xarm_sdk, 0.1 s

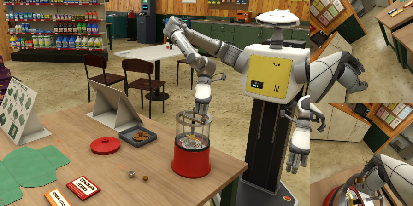R 597 -108 293, 0 0 -100, 91 41 0, 9, tips 15 32 134, 17 67 135, 7 48 78, -11 44 69. L 600 275 204, 0 0 -100, -99 -17 0, 30, tips 15 -27 134, 25 -73 135, 7 -74 135, -11 -44 71. Base. Camera 1569 411 794, -72 -59 -37, -64 77 0
right.set_servo_cartesian([597.0, -107.6, 293.5, 180.0, 0.0, 114.5])
right.set_gripper_position(78)
right.move_thumb(15.5, 31.8, 134.0)
right.move_index(16.6, 67.4, 135.2)
right.move_middle(6.8, 47.6, 77.5)
right.move_ring(-10.5, 43.6, 68.9)
left.set_servo_cartesian([599.9, 275.3, 204.0, -180.0, 0.1, -80.3])
left.set_gripper_position(246)
left.move_thumb(14.7, -27.3, 134.5)
left.move_index(25.3, -73.2, 135.2)
left.move_middle(6.7, -73.9, 135.4)
left.move_ring(-10.8, -43.8, 71.3)
base.move(0.0, 0.0, 0.0)

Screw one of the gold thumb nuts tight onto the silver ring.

right.set_servo_cartesian([596.2, -107.8, 292.6, 180.0, 0.0, 100.2])
right.set_gripper_position(0)
right.move_thumb(16.4, 49.0, 129.2)
right.move_index(19.2, 50.6, 130.3)
right.move_middle(6.7, 47.5, 75.2)
right.move_ring(-10.5, 43.6, 66.0)
left.set_servo_cartesian([599.8, 275.0, 204.2, -179.9, 0.2, -80.3])
left.set_gripper_position(249)
left.move_thumb(14.6, -26.6, 133.8)
left.move_index(25.8, -72.4, 135.2)
left.move_middle(6.7, -73.7, 135.3)
left.move_ring(-10.8, -43.7, 71.4)
